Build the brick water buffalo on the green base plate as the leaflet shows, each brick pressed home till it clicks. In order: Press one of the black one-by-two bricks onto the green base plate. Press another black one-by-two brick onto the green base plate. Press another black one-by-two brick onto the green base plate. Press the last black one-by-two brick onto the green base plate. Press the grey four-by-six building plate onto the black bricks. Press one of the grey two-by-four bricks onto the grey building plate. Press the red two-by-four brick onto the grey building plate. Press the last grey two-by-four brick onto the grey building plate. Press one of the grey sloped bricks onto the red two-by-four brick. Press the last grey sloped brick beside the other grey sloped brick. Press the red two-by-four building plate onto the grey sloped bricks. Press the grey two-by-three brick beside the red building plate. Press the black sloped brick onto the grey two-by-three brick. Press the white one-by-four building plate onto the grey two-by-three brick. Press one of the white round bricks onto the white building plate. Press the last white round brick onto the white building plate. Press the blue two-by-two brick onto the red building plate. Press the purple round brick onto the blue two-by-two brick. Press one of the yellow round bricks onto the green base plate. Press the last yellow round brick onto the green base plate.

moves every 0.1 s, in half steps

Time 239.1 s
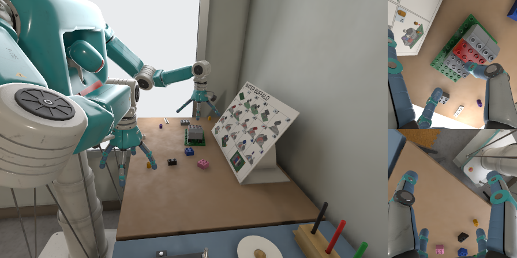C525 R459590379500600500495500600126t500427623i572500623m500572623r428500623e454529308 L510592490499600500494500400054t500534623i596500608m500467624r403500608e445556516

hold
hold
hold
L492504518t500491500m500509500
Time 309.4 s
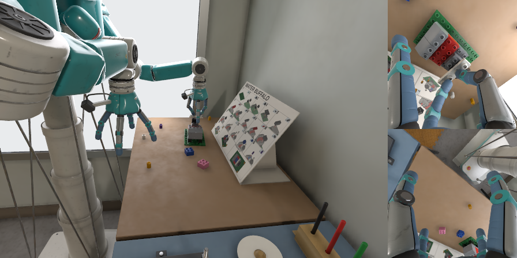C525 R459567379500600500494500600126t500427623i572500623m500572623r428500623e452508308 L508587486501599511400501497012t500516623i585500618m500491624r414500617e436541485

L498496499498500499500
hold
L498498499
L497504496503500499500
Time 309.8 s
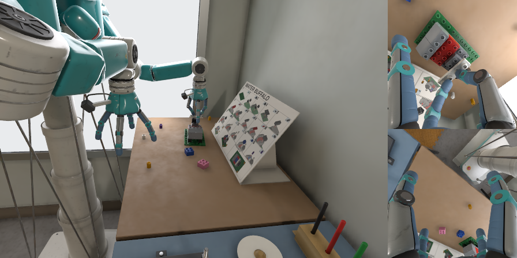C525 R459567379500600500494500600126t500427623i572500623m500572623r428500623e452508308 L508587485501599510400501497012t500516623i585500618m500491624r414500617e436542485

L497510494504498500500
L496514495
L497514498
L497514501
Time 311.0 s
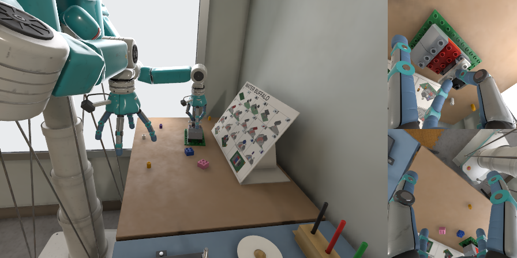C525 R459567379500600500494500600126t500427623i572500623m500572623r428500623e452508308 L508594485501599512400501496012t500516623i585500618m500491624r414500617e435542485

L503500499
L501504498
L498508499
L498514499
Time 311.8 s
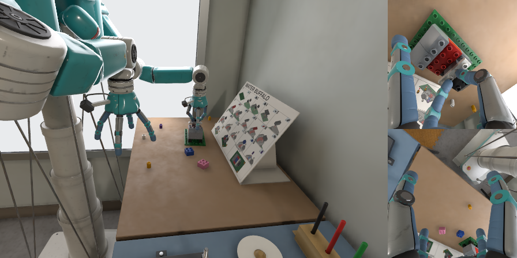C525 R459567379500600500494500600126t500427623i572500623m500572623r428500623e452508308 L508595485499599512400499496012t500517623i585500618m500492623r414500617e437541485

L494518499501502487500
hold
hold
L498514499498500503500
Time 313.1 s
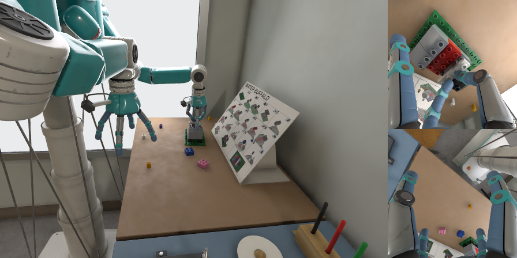C525 R459567379500600500494500600126t500427623i572500623m500572623r428500623e452508308 L508595485501599512400501497008t500514622i587500616m500493622r413500616e435542485

L498492499t500506501m500488501r490500492
L498490499i507500494
L498478499t500502501i505500495
L493466501500502500500i503500497
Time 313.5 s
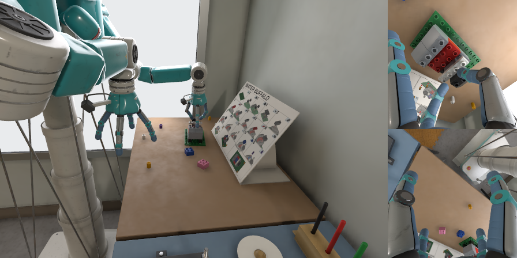C525 R459567379500600500494500600126t500427623i572500623m500572623r428500623e452508308 L508593485501599512400501497024t500519623i593500612m500482623r404500609e435542485

L471466511498512499500i502500498
L441478527497522501500
L422496537495532502500i504500496
L413510536495540502500
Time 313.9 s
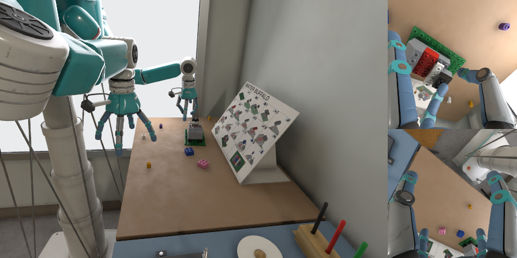C525 R459567379500600500494500600126t500427623i572500623m500572623r428500623e452508308 L495589491503600508401501516025t500519623i592500612m500481623r404500608e425548488

L409518520495546502500
L407520498494550503500
L409518474494550503500
L412516460495548504500
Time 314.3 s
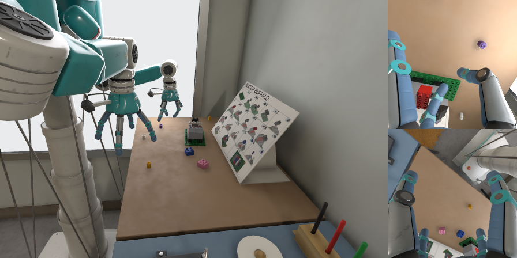C525 R459567379500600500494500600126t500427623i572500623m500572623r428500623e452508308 L475593488503600503414501551025t500519623i592500612m500481623r404500608e405555493

L417512452495544504500
L418508450495536504500
L422506452498524503500
L430508454499514502500
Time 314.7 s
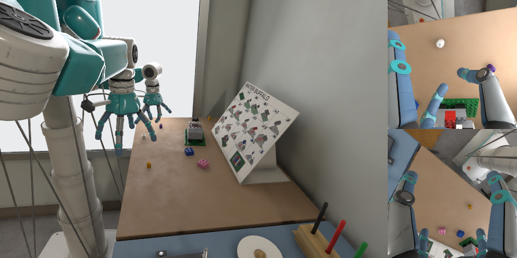C525 R459567379500600500494500600126t500427623i572500623m500572623r428500623e452508308 L457595478501600500429500570025t500519623i592500612m500481623r404500608e390557493

L444516462
L457526471
L475530484
L488530493
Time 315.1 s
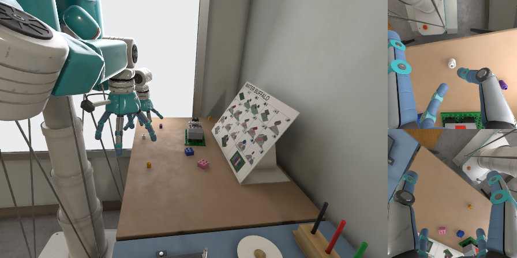C525 R459567379500600500494500600126t500427623i572500623m500572623r428500623e452508308 L449601472501600500430501571025t500519623i592500612m500481623r404500608e380556491

L497518498
hold
hold
hold
L497516501
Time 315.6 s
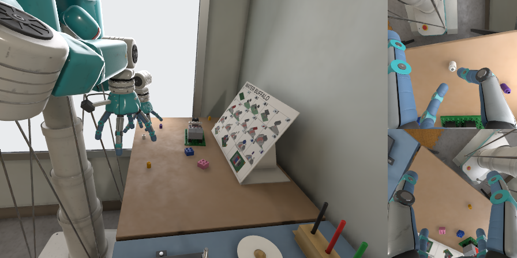C525 R459567379500600500494500600126t500427623i572500623m500572623r428500623e452508308 L449603472501600500429500571025t500519623i592500612m500481623r404500608e379556492

L496536503
L496540503
L497534501
L498526499
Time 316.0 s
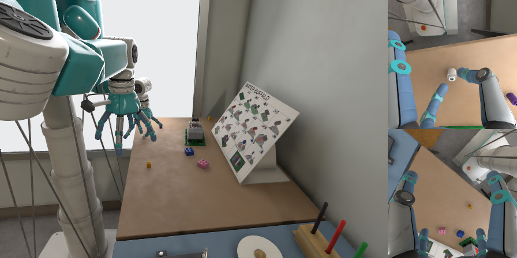C525 R459567379500600500494500600126t500427623i572500623m500572623r428500623e452508308 L449611473501600500429500571025t500519623i592500612m500481623r404500608e379556492

L500518500
hold
hold
hold
L497498501t500495500m500505500
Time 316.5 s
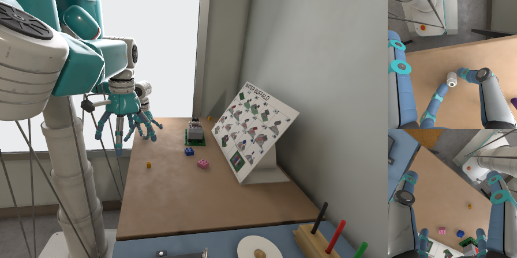C525 R459567379500600500494500600126t500427623i572500623m500572623r428500623e452508308 L449614473501600500429501571025t500519623i592500612m500481623r404500608e379556493

hold
Lt500495500
Lt500495500m500505500
Lt500495500m500505500
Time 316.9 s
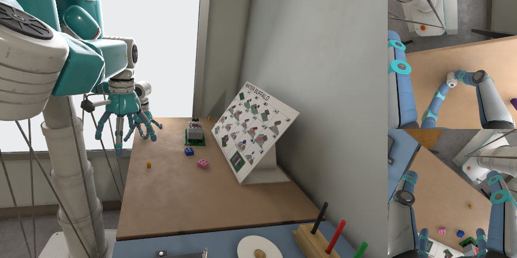C525 R459567379500600500494500600126t500427623i572500623m500572623r428500623e452508308 L448614473501600500429501571015t500513623i592500612m500486623r404500608e379556493

Lm500503500
Lt500488493i503500497m500517490r502500502
Lt500477483i501500500m500532475r504500504
Lt500471475i498500502m500539461r505500504
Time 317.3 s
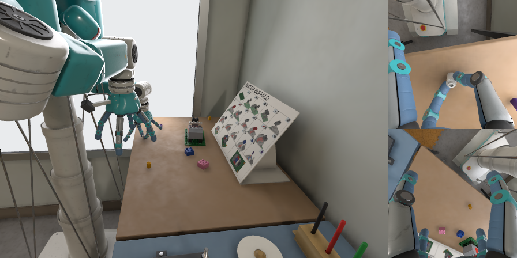C525 R459567379500600500494500600126t500427623i572500623m500572623r428500623e452508308 L448614473501600500429501571010t500511623i592500612m500488623r405500610e379556493

Li496500503r505500504
L502486501t500472477i495500504m500539462r505500504
L504468500t500473478i495500504r505500504
L521456503i496500503r506500504
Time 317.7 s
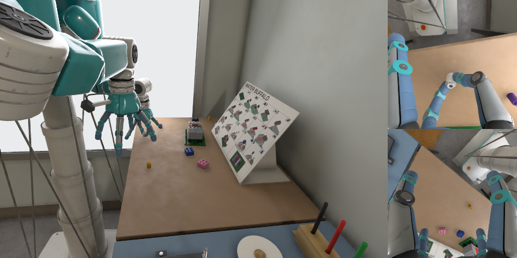C525 R459567379500600500494500600126t500427623i572500623m500572623r428500623e452508308 L449610473501600500429500571009t500509622i587500616m500488623r412500615e379556493

L548454508
L570454514r505500503e572504494
L582454518m500540461r506500503e583500496
L585454520
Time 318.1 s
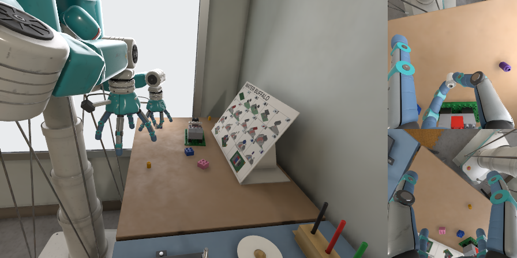C525 R459567379500600500494500600126t500427623i572500623m500572623r428500623e452508308 L465600476500600500429501571009t500509622i585500617m500488623r418500619e393557492

L586456523r505500503
L587456525500498500500r505500502
L587456525500496500500
L583456523
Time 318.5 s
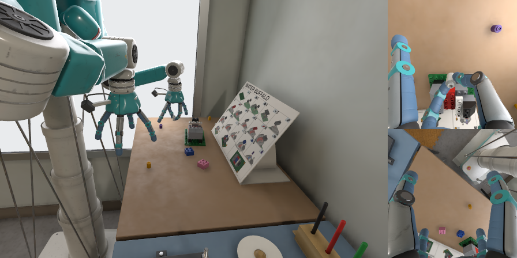C525 R459567379500600500494500600126t500427623i572500623m500572623r428500623e452508308 L482592481500600500428500570008t500509622i585500617m500488623r424500621e413554494

L576458520500496500500
L568464517
L558476514
L543494510501498498500
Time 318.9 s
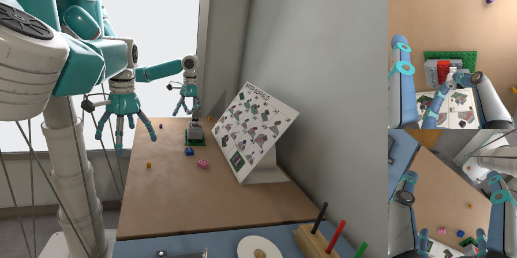C525 R459567379500600500494500600126t500427623i572500623m500572623r428500623e452508308 L499585485500600500427500568008t500509622i585500618m500488623r424500621e428547496

L522514505
L506520501
hold
L497500501
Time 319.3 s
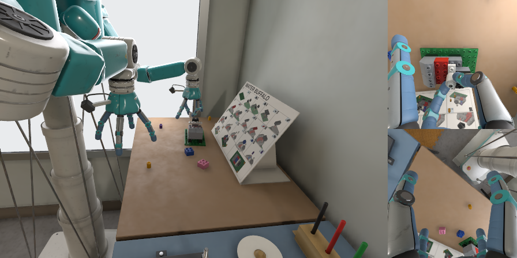C525 R459567379500600500494500600126t500427623i572500623m500572623r428500623e452508308 L501588485500600500427500568008t500509622i585500618m500488623r424500621e430546496

hold
hold
L496508500498500495500
L493518501498500487500
L493520501497500485500
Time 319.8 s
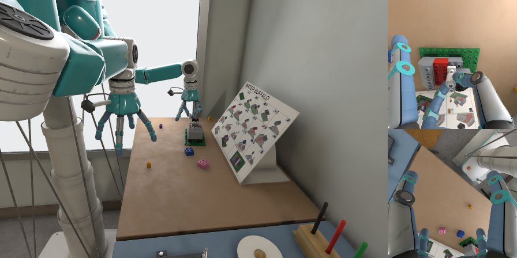C525 R459567379500600500494500600126t500427623i572500623m500572623r428500623e452508308 L500591485506600499427505568008t500509622i585500618m500488623r424500621e427548496

L493518501498500487500
L496514500499500493500t500474479m500540460
L500506500
L500502500
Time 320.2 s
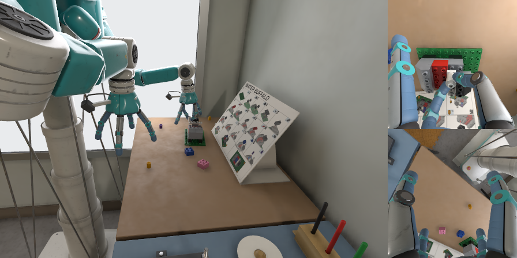C525 R459567379500600500494500600126t500427623i572500623m500572623r428500623e452508308 L500594485511599498427509568009t500510622i585500618m500488623r424500621e423550496

L502500501
L502500501
L503500499
L503500499500500504500
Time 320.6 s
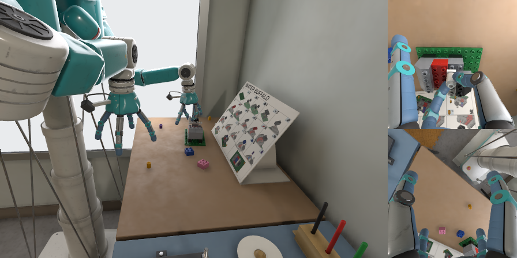C525 R459567379500600500494500600126t500427623i572500623m500572623r428500623e452508308 L501594485510599498427509568009t500510622i585500618m500488622r424500621e424550496

L502500501500500509500
L502500501499500511500
L500500500499500511500
hold
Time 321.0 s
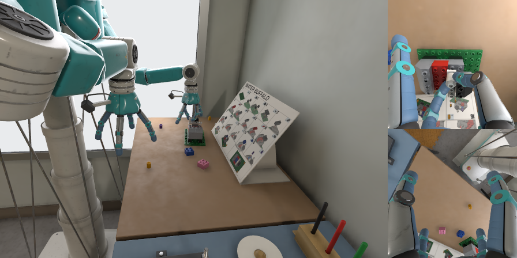C525 R459567379500600500494500600126t500427623i572500623m500572623r428500623e452508308 L501594485503600498427504568009t500510622i585500618m500488623r424500621e428548496

L498500499501500503500
hold
hold
L500502500499500502500
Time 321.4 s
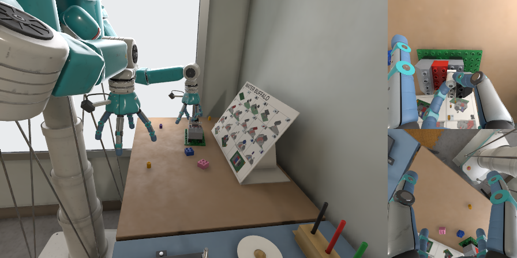C525 R459567379500600500494500600126t500427623i572500623m500572623r428500623e452508308 L501594485502600498427503568009t500510622i585500618m500488622r424500621e428547496

L500506500498500503500
L497506501
L498504499499500502500
L500504500
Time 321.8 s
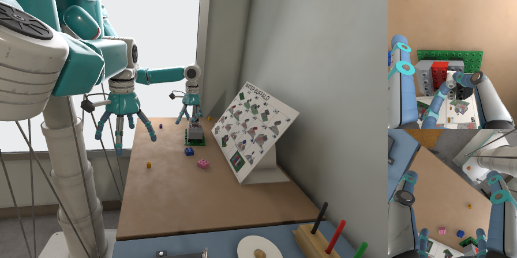C525 R459567379500600500494500600126t500427623i572500623m500572623r428500623e452508308 L501595485501600497426502568008t500510622i585500618m500488622r424500621e429547496

hold
L497502501
hold
hold
L497500501
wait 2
Lt500485491m500524483
Lt500499500m500501500
Lt500501500m500499500
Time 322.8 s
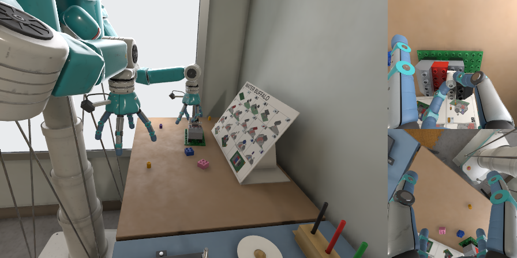C525 R459567379500600500494500600126t500427623i572500623m500572623r428500623e452508308 L501595485500600497427502568011t500511623i585500618m500487623r424500621e429547496

Lt500503500m500498500
Lt500504499m500498499
Lt500507500i503500498m500495500r494500497
Lt500507501i505500496m500494500r489500494
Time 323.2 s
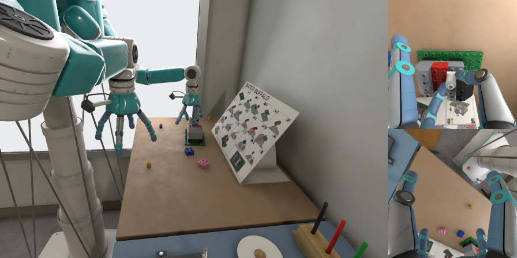C525 R459567379500600500494500600126t500427623i572500623m500572623r428500623e452508308 L501596485500600497426502568021t500517622i586500617m500483623r422500620e429547496

Lt500505501r485500491
hold
Li509500493m500499500r492500495
L500484500r494500496
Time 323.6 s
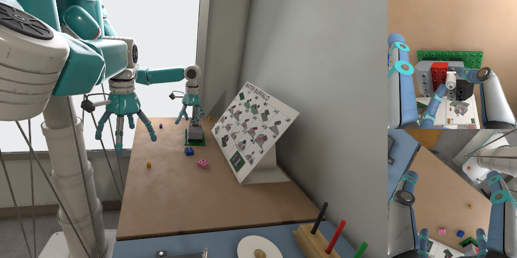C525 R459567379500600500494500600126t500427623i572500623m500572623r428500623e452508308 L501595485500600497426502568028t500520623i590500614m500479623r408500612e429547496

L500462500r495500496
L510444503501496498500i503500497
L529436509503492499500i502500498
L543438513503490502500i502500498r498500498
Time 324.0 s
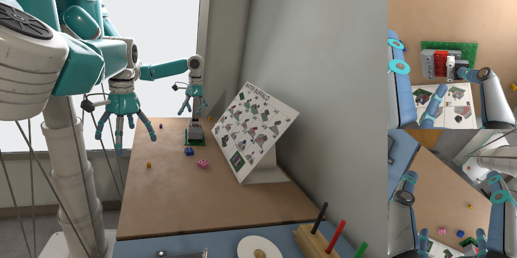C525 R459567379500600500494500600126t500427623i572500623m500572623r428500623e452508308 L505584487501600498424502565028t500520623i593500611m500479623r406500611e433545497

L548448513503488502500i502500498
L540466511502490501500r497500497
L527492508502494501500i503500497
L514506503501496498500i502500498
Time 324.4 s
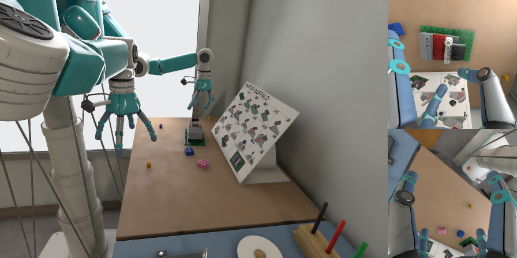C525 R459567379500600500494500600126t500427623i572500623m500572623r428500623e452508308 L513579489500600500420500560028t500520623i593500611m500479623r406500610e442538497

L506504501501498498500r498500498
hold
Li502500498
hold
Li504500496 B500500496
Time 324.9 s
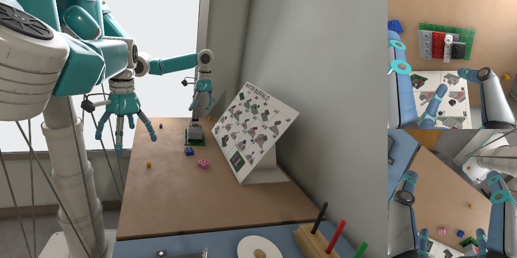C525 R459567379500600500494500600126t500427623i572500623m500572623r428500623e452508308 L514580489500600500420500559028t500520623i592500613m500479623r406500611e443538497

B500500484
B500500466
L497496496 B500499450
R497498498 B500498441
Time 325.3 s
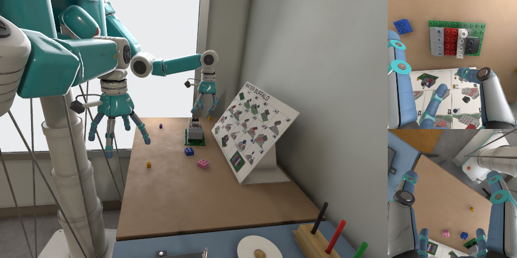C525 R454567375500600500503500600126t500427623i572500623m500572623r428500623e442508304 L518579479500600500425500566028t500520623i592500612m500479623r406500611e449538493

L501498498 B500496436
L501498498 B500494435
B501492442
B500490455
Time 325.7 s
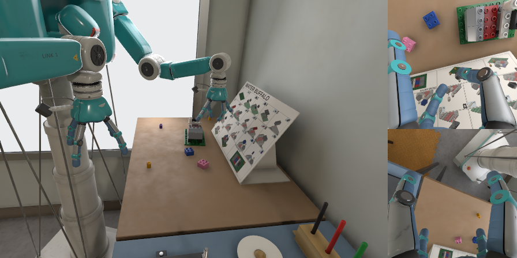C525 R445567366500600500520500598126t500427623i572500623m500572623r428500623e418508297 L526579457500600500437500578028t500520623i592500612m500479623r406500611e460538482

B500488471
L500498504 B501487483
hold
R499498502 L498496503
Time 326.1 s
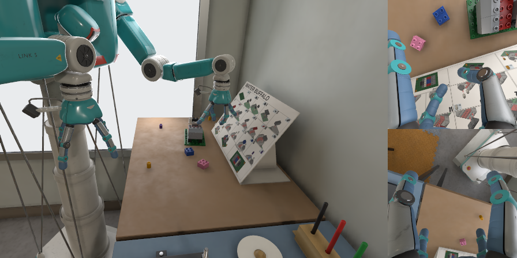C525 R440567363500600500527500596126t500427623i572500623m500572623r428500623e411508297 L527580448500600500443500582028t500520623i592500612m500479623r406500611e463538479

hold
hold
L497498501
hold
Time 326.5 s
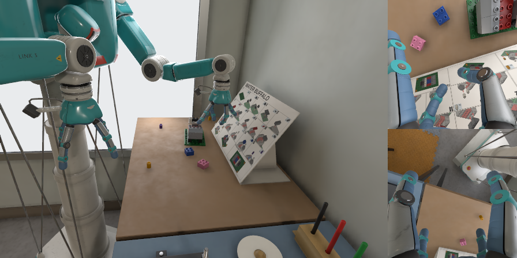C525 R440567363500600500527500596126t500427623i572500623m500572623r428500623e411508297 L528580448500600500443500582028t500520623i592500612m500479623r406500611e463538479

hold
hold
L489506516 B500500500
L476516535
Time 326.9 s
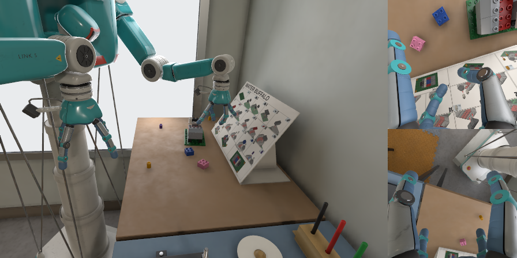C525 R440567363500600500527500596126t500427623i572500623m500572623r428500623e410508297 L526581450500600500443500582028t500520623i592500612m500479623r406500611e461539480

L463526550
L461536561500502500500
L462540573500508500500
L460532583500518500500
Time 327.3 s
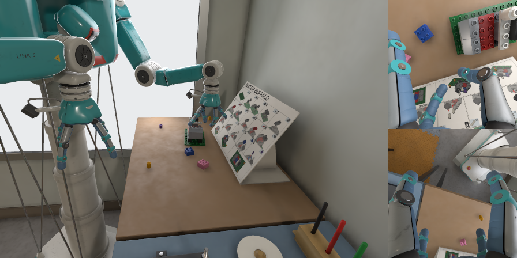C525 R440567362500600500527500596126t500427623i572500623m500572623r428500623e410508297 L519588462500600500446500584028t500520623i592500612m500479623r406500611e452547489

L465514592500526500500
L471498596500530500500
L482484598500534500500
R502498501 L489474597500536500500
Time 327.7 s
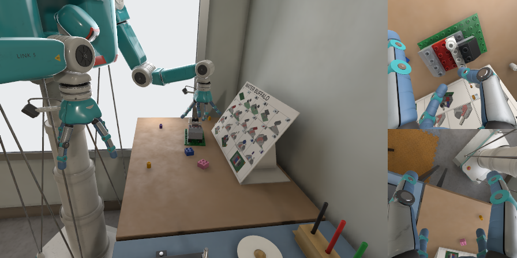C525 R440567363500600500527500596126t500427623i572500623m500572623r428500623e410508297 L513589483500600500466501594028t500520623i592500612m500479623r406500611e446550506

L492468596500538500500
L493466595502540501500
L498468595503542499500e496480569
L505474594501542498500
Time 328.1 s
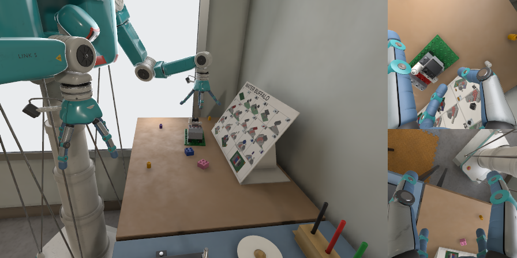C525 R440567363500600500527500596126t500427623i572500623m500572623r428500623e411509297 L512583501500600500491500600028t500520623i592500612m500479623r406500611e444546522

L524492589500542500500
L543514579500540500500
R498498499 L560536552500538500500
L570552526500538500500
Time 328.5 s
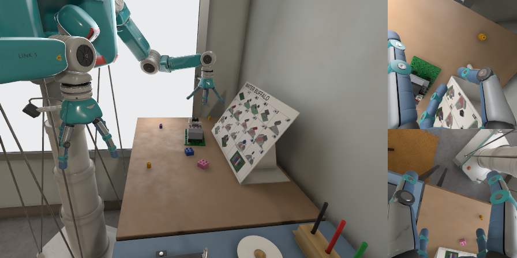C525 R440567363500600500527500596126t500427623i572500623m500572623r428500623e411509297 L521585520500600499525501597028t500520623i592500612m500479623r406500611e450539532

L570558509501532498500
L565556502501526498500
L553550500501522498500
L542542498501516498500
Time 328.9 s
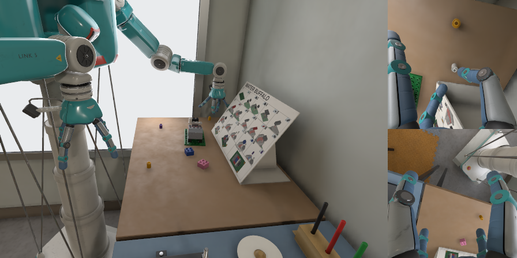C525 R440567363500600500527500596126t500427623i572500623m500572623r428500623e411509297 L535598522500600500545500589028t500520623i592500612m500479623r406500611e464532525

L526536498500510500500
L514528496500506500500
L505516498501504498500
hold
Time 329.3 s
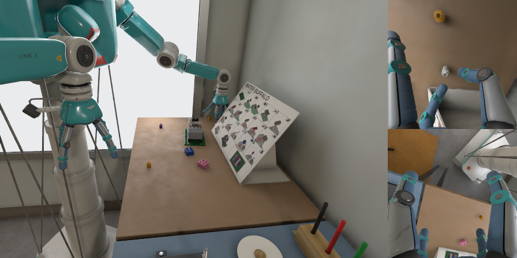C525 R440567363500600500527500596126t500427623i572500623m500572623r428500623e411509297 L539604521500600500551500586028t500520623i592500612m500479623r406500611e470529519

L497498501
hold
L496500500
L487510490
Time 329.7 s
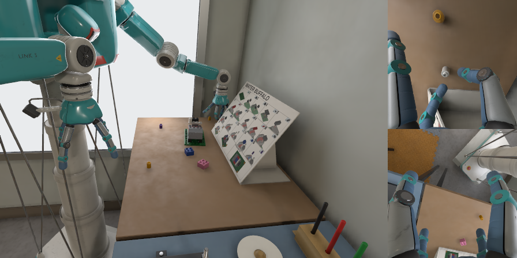C525 R440567363500600500527500596126t500427623i572500623m500572623r428500623e411509297 L539605521500600500551500586028t500520623i592500612m500479623r406500611e470529519

L477524483
L483532486502500501500
L493532496
L501524498
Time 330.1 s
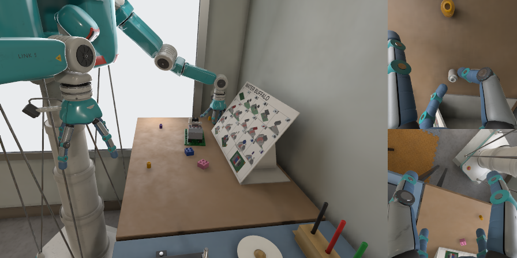C525 R440567363500600500527500596126t500427623i572500623m500572623r428500623e411509297 L536611519500600501551499586028t500520623i592500612m500479623r406500611e469531517

L500516500
hold
L497500501
hold
